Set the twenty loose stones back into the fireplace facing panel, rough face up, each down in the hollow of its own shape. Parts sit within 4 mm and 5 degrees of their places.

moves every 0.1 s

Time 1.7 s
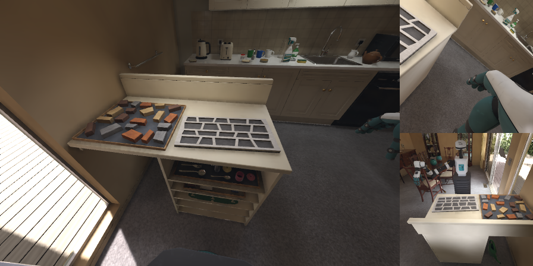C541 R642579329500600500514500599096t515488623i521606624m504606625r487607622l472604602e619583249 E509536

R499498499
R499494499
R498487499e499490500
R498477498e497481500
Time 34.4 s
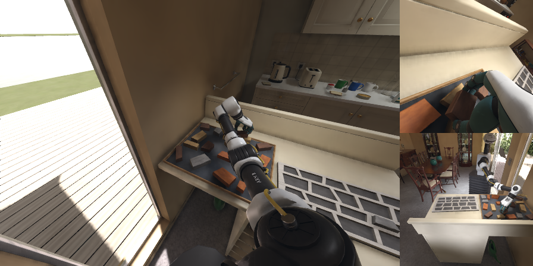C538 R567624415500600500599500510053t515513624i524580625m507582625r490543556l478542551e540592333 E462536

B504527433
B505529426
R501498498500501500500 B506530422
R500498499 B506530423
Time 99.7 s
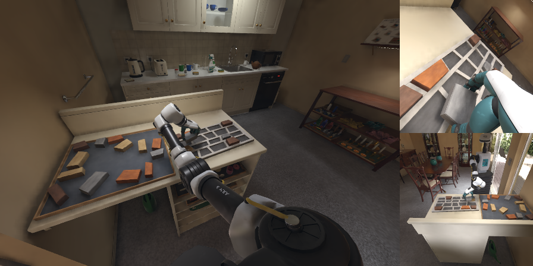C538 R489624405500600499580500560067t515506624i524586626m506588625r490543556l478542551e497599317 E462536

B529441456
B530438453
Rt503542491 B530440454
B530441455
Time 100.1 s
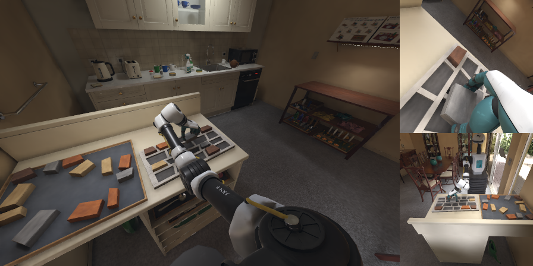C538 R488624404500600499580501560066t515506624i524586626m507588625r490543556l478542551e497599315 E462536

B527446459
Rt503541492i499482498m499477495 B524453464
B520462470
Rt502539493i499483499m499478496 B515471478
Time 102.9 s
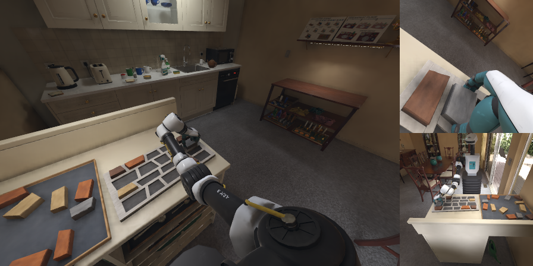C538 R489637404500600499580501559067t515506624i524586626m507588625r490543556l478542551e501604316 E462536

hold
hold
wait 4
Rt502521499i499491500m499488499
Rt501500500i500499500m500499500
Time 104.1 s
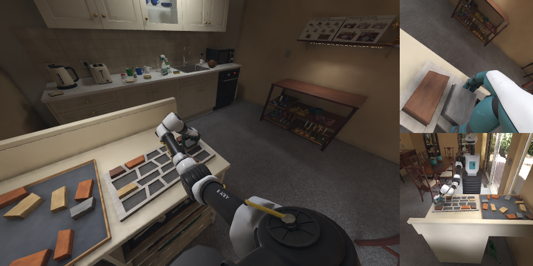C538 R489636404500600499580500559076t515501625i524591626m507593626r490543556l478542551e501604317 E462536

R501497499t500499500i499502500m500501500r500499505l500499503
R501494499t500502500m500498500r500499503l501498506
R500487499t500502500r500501505l500500503
R500479498r500499505l500500503
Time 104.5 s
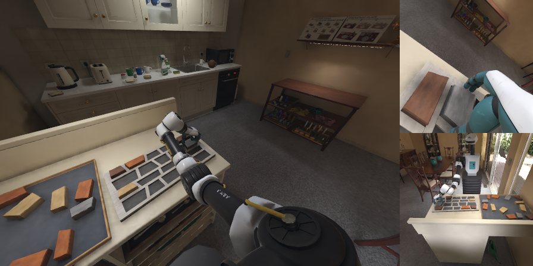C538 R489635404500600499580501559078t515500624i524593626m507594626r490541561l478539557e501603317 E462536

R497474499500498500500t500489499i500509500m500511500r500499505l500500502
R493476500500495500500t500489499l501499503
R484480501500489500500
R473484503501482500500i500503499
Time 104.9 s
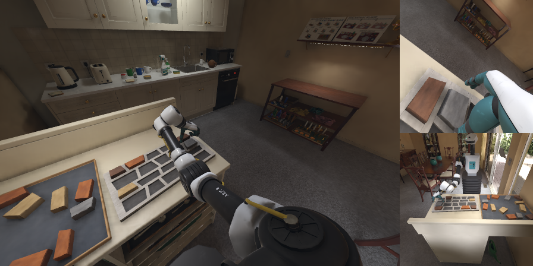C538 R486626405500600499576501565096t515490624i524602626m507604626r490540566l479539559e499600318 E462536

R462489505501475500500
R454495506501470500500i500502499
R454498506500469500500
R457498505500471501500
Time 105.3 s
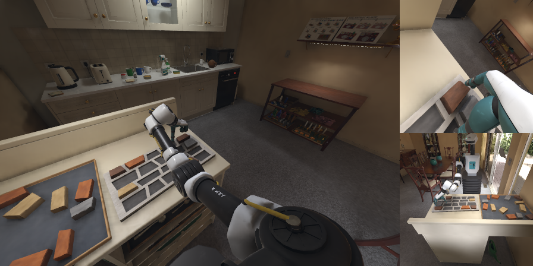C538 R469624407501600500547500588096t515489623i523600626m507604626r490540566l479539560e493598316 E462536

R467498504501477501500
R476498502501484501500
R488499501501491500500
R495498500
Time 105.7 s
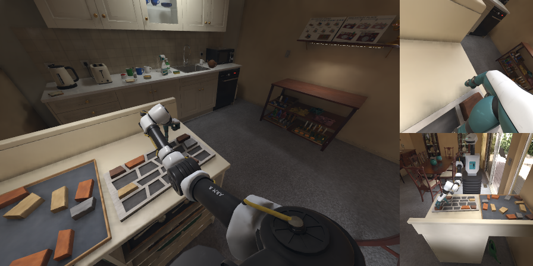C538 R459624409500600500524500597096t515489623i523600626m507604626r490540566l479539560e491595316 E462536

hold
R500498498
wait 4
R500499499
hold
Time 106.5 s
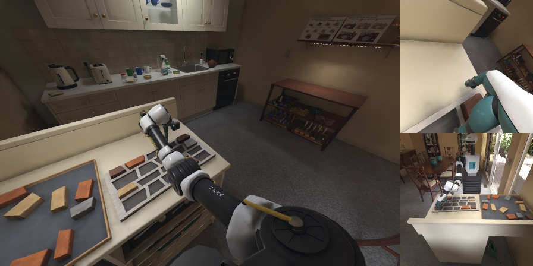C538 R459624409500600500523500597096t515489623i523600626m507604626r490540566l479539560e491595316 E462536

hold
hold
B499501503
B495504513
B490509528
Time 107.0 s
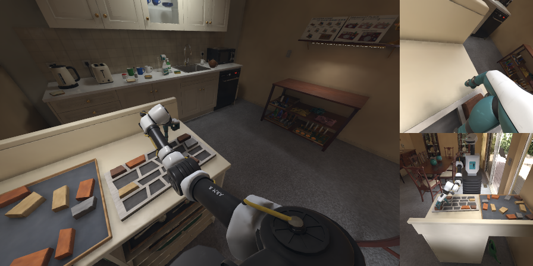C538 R459624409500600500523500597096t515489623i523600626m507604626r490540566l479539560e490595315 E462536

R499497496500500500500 B484514544
B479518557
B475521566
B473523574
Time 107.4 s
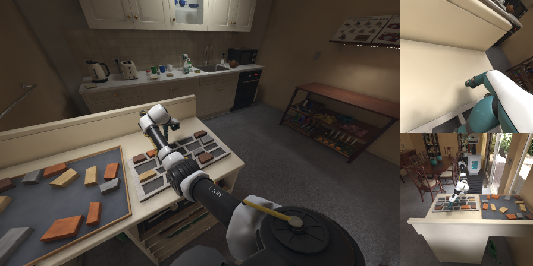C538 R459624408500600500523500597096t515489623i523600626m507604626r490540566l479539560e491595315 E462536

B472523577
B472523577
B472522574
B475520568
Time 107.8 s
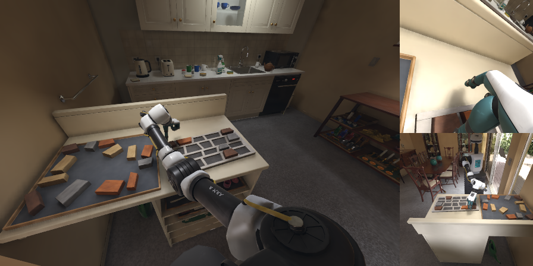C538 R459624409500600500523500597096t515489623i523600626m507604626r490540566l479539560e491595316 E462536

B478518559
B484514546
B489510532
B495505516
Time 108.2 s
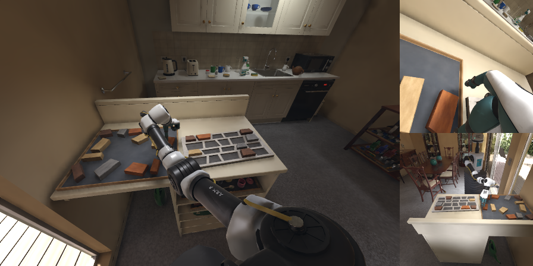C537 R459624410500600500523500597096t515489623i523600626m507604626r490540566l479539560e491595318 E462536

hold
hold
hold
hold
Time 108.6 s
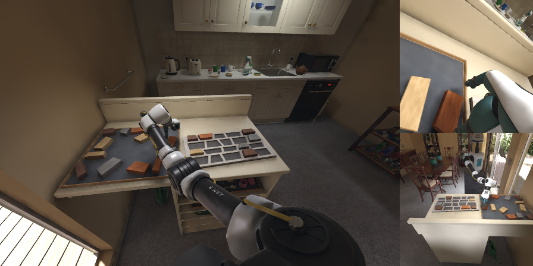C538 R459624409500600500523500597096t515489623i523600626m507604626r490540566l479539560e491595316 E462536

hold
hold
hold
hold
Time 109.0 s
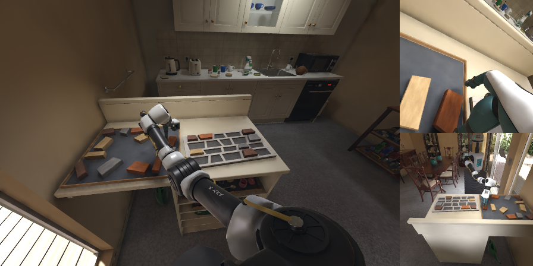C538 R459624409500600500523500597096t515489623i523600626m507604626r490540566l479539560e491595316 E462536

hold
hold
R499505498
R498513498
R498519498500501500500
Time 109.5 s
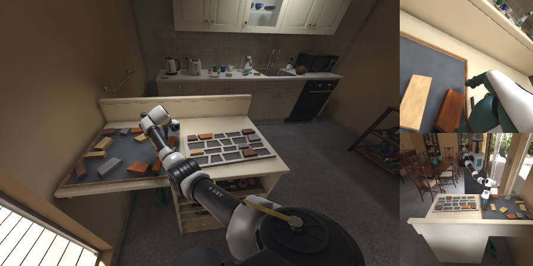C538 R459627409500600500523500597096t515489623i523600626m507604626r490540566l479539560e491596316 E462536

R499518498
R499518498
R500517498
R500513498
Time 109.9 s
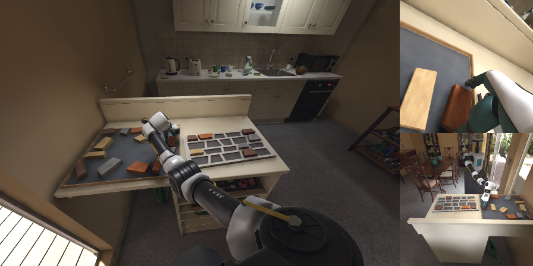C538 R458635409500600500524500597096t515489623i523600626m507604626r490540566l479539560e491597315 E462536

R500510498
R500505499
hold
Ri500505499
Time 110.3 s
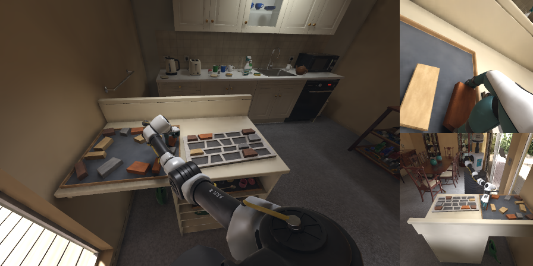C538 R458638409500600500524500597096t515489623i523600626m507604626r490540566l479539560e491598314 E462536

R500498498
hold
Rt500514501i500489500m499489500
Ri500486501
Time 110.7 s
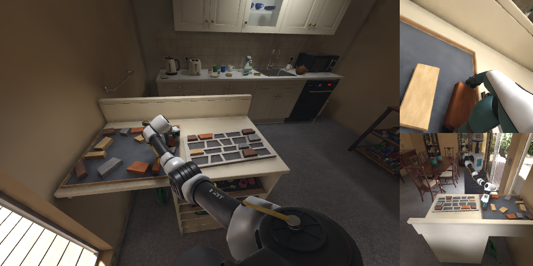C538 R458638409500600500524500597095t515492624i523602625m507602626r490540566l479539560e491598314 E462536

Rt500512500i500488500m500489499
Rt500507502i500499501m500497500
Rt501526502i499491502m500489500r500500497l500500498
Rt502544498i499481502m500480499
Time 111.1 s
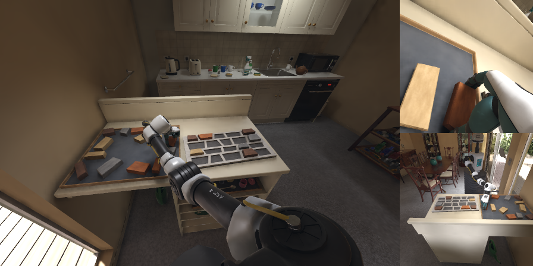C538 R458638409500600500524500597085t515497625i523596626m506598625r490540566l479539559e491598314 E462536

R500495499t502549495i499477501m500477498r500500497l501500497
R500491499i499476500m499475498r500500497l501501497
R500483499t502547494m499475498r500500497
R500473498r500500497l500500498
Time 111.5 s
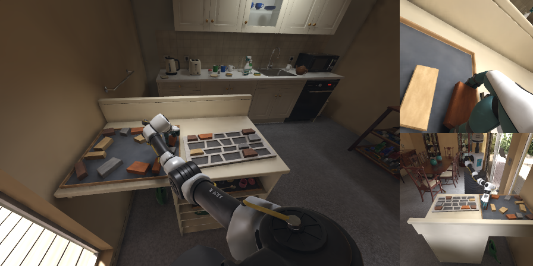C538 R458636409500600500524500597082t515499625i524595626m506598625r490540562l479540556e491598314 E462536

R501469497500498500500r500500497l500500498
R504472495500495500500
R509479491500489500500r500501497l500501498
R515485486500482500500
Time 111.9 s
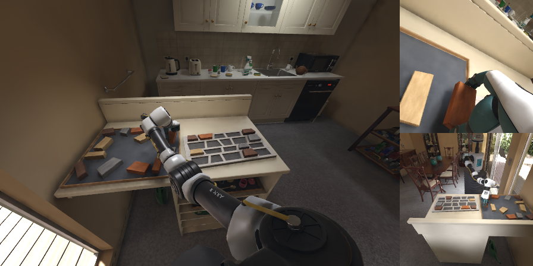C538 R460626408500600500517500599082t515499625i524595626m506598625r491540559l479540553e493599315 E462536

R521490481500475500500
R525493477500470500500r499501499l500501498
R528496475500467500500
R528497474500466500500
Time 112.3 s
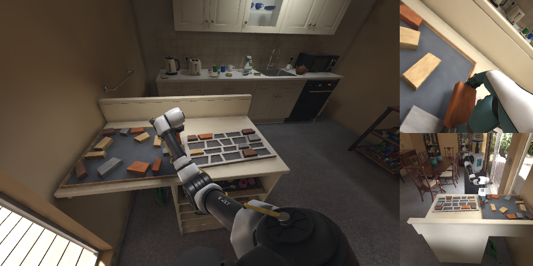C538 R469624400500600500479500598082t515499625i524595626m506598625r490541557l478541551e505612312 E462536

R527498475500466500500r500501499
R527497475500466500500
R527497475500466500500
R528497474499466500500
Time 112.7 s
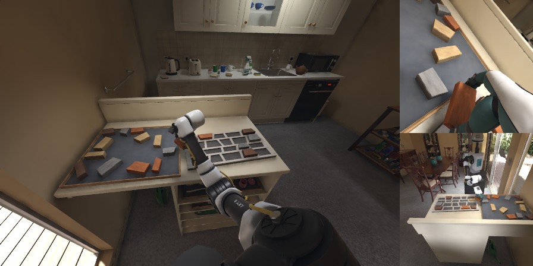C538 R480624390500600501437500578082t515499625i524595626m506598625r490542556l478541551e527618312 E462536

R528498474499466501500
R528497475499467501500
R528497475499467501500
R528497475499466500500
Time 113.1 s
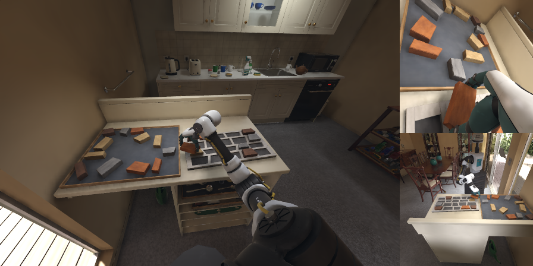C538 R491624381500600501409500541082t515499625i524595626m506598625r490542556l478541551e553613315 E462536

R526497476499468500500
R523497479499471501500
R518497484499478501500
R513497489499485501500
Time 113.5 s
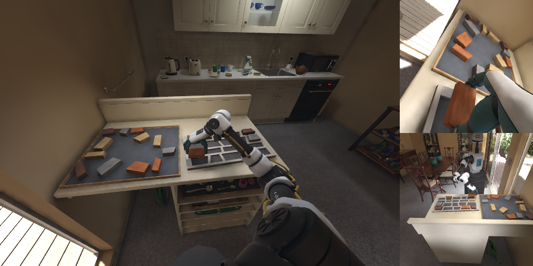C538 R500624372500600501400500502082t515499625i524595626m506598625r490542556l478541551e571603316 E462536

R507497493499492500500
R503497497
hold
hold
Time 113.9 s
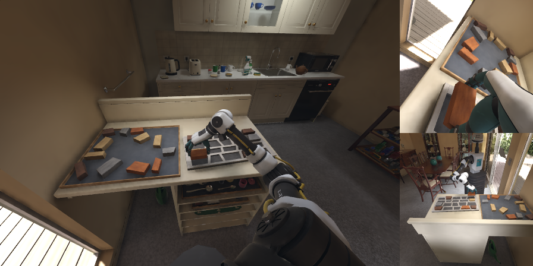C538 R502624371500600500400500495082t515499625i524595626m506598625r490542556l478541551e573601316 E462536

hold
R500506499
R499514499
R499518499
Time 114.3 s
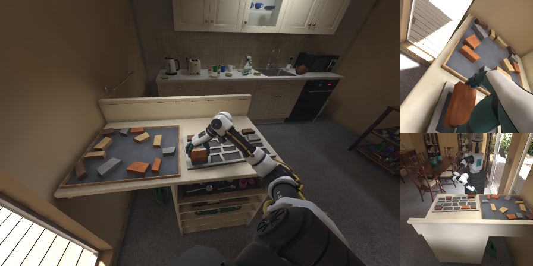C538 R502628371500600499400500495082t515499625i524595626m506598625r490542556l478541551e573602316 E462536

R499515499
R500511499
R500506499
R500502499
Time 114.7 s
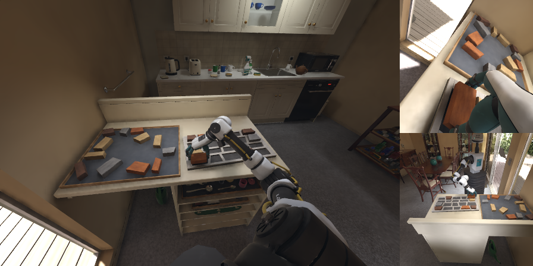C538 R502633371500600500400500495082t515499625i524595626m506598625r490542556l478541551e572605314 E462536

hold
hold
hold
R502498500500499500500
R505498501500498500500
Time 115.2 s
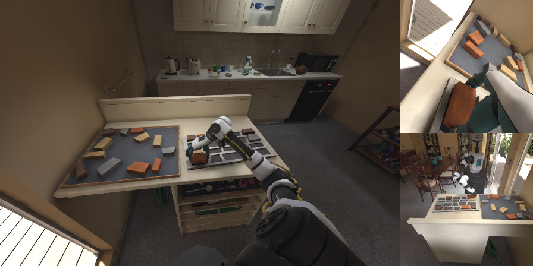C538 R502633372500600499400500494082t515499625i524595626m506598625r490542556l478541551e572605314 E462536

hold
R502497499
hold
hold
hold
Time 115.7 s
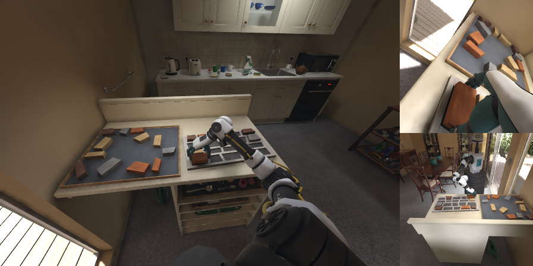C538 R503633372500600499400500493082t515499625i524595626m506598625r490542556l478541551e572604314 E462536

R500500499502500501500
R501503498503500503500
R501505498
R500504498
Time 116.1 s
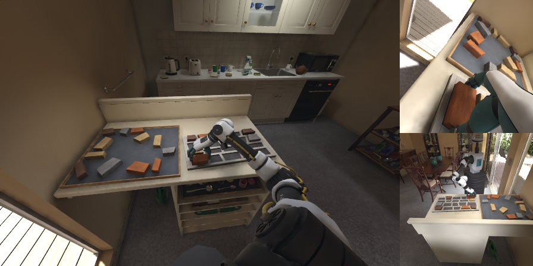C538 R504635372497600502400497493082t515499625i524595626m506598625r490542556l478541551e575603313 E462536

R499504499
R499504499
R499502499
hold
